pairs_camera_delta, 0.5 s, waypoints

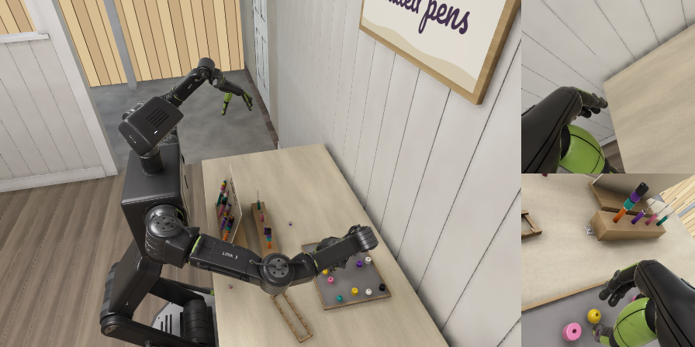R 225 317 1178, 4 79 61, -77 -36 52, 29, tips 15 25 124, 24 69 126, 6 69 125, -10 40 66, -22 39 60. L -101 -272 1471, 5 79 62, -95 22 -21, 96, tips 15 12 123, 21 -106 124, 4 -106 125, -13 -107 122, -28 -104 102. Base. Camera 1035, -5 -79 -62

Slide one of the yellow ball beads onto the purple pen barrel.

R: position x=+1 y=+19 z=+15 rotation rx=+0.4 ry=+0.6 rz=-0.1 thumb thumb_x=+0 thumb_y=+0 thumb_z=+0 middle middle_x=+0 middle_y=+0 middle_z=+0 ring ring_x=+0 ring_y=+0 ring_z=+0 little little_x=+0 little_y=+0 little_z=-1 | L: position x=+0 y=+0 z=+0 rotation rx=+0.1 ry=+0.0 rz=+0.0 thumb thumb_x=+0 thumb_y=+0 thumb_z=+0 | base forward=+0 left=+0 turn_left=+0.0
